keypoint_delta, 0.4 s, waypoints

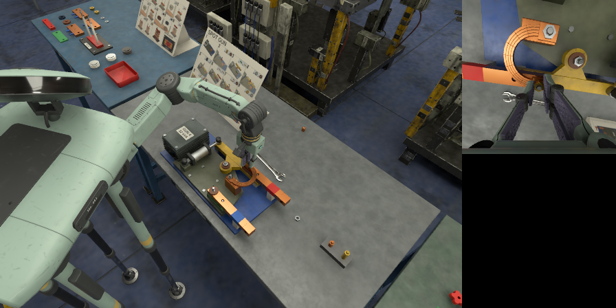R 68 898 671, 0 100 1, -77 -1 64, 16. Base. Camera 1005, 0 79 62, 100 0 0

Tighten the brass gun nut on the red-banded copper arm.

R499500502474500494529500503 B500500500
